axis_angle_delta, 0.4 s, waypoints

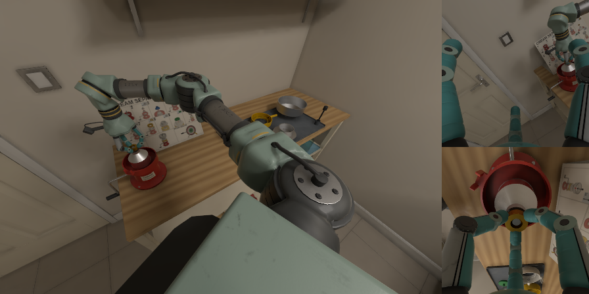R 615 -175 200, 0 -1 -100, 55 -84 1, 25, tips 0 -19 146, 19 10 146, -17 11 146. L 441 187 518, 80 -60 -9, -60 -80 3, 142, tips 0 82 147, 71 -41 147, -71 -41 147. Base. Head -52 45. Camera 77 -63 622, 43 -56 -71, -79 -62 0

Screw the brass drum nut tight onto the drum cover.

right position: 0.1 0.0 -0.1; rotation: 0.00 -0.01 -1.00 57.3; gripper: 1.0; thumb: 0.0 1.6 -0.8; index: -1.9 -1.1 -1.0; middle: 1.9 -1.2 -1.1
left position: 0.0 0.0 0.0
base: 0.0 0.0 0.0
head: 0.1 0.0
